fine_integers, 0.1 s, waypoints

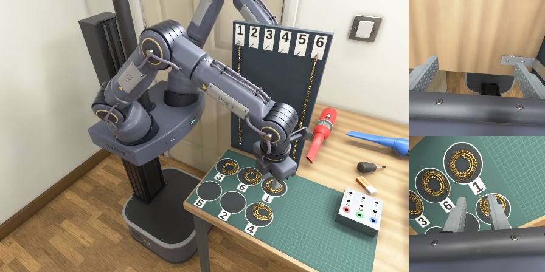R 599 -152 957, 0 15 -99, 88 -48 -8, 30. L 462 171 981, 0 0 -100, 0 -100 0, 110. Base. Camera 720 -632 1521, -44 63 -64, 84 54 -5
59858,-15181,95698,-25876,-15309,-1136,3033,46175,17129,98140,-31408,1,32,11000,0,0,0

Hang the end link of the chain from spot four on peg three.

59823,-15255,91035,-27359,-15314,-30,3034,46129,17179,98209,-31414,0,16,11000,-30,8,4
